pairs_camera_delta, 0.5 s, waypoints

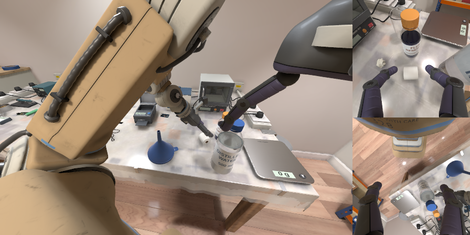R 137 42 157, 0 82 58, -69 -42 59, 126, tips 0 -74 146, 0 74 147. L 127 47 507, 64 48 60, 31 55 -77, 61, tips 0 39 146, 0 -38 146. Camera 422, 0 -81 -58

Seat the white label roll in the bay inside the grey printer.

R: position x=+0 y=+0 z=+0 rotation rx=-0.1 ry=+0.0 rz=+0.0 | L: position x=-1 y=+30 z=+23 rotation rx=+0.0 ry=+0.0 rz=+0.0 grip=-14 thumb thumb_x=+0 thumb_y=-5 thumb_z=+0 index index_x=+0 index_y=+7 index_z=+0
